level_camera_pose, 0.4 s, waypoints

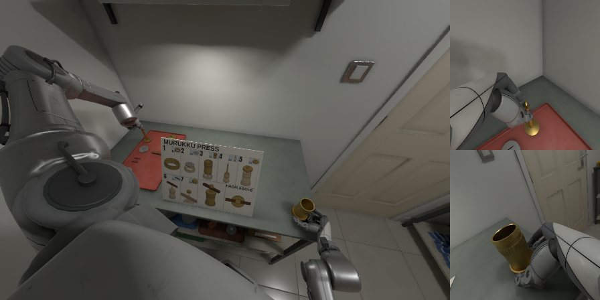R 333 668 245, -47 53 71, 84 1 55, 37, tips 13 15 134, 16 88 135, 7 48 68, -11 46 60. L -507 568 713, 17 91 38, 92 -1 -40, 1, tips 16 -37 135, 18 -62 137, 7 -47 80, -11 -44 72. Base. Head 32 47. Camera 684, 0 73 68, 100 0 0
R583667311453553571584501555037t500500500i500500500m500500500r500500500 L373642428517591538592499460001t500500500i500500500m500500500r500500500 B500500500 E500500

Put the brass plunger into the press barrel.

R583668311454553571584500554022t500526495i503472494 L374640428517591538592499460001t505461479i508539477m500500496r500500496
